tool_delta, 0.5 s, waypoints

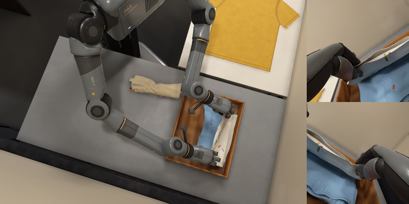R 261 1086 -24, 46 89 -9, 83 -46 -31, 0, tips 15 53 120, 25 65 125, 6 73 123, -14 64 121. L 341 1079 161, 42 88 -23, -83 48 30, 0, tips 16 -40 124, 24 -57 124, 6 -55 126, -13 -50 121. Base. Camera 1165, 0 98 20, 100 0 0

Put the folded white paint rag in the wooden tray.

R501481502503500500500t505516491i499484495m500498500r500500500 L498519503497500500500t504472487i499514494m500510495r500499500 B500500500
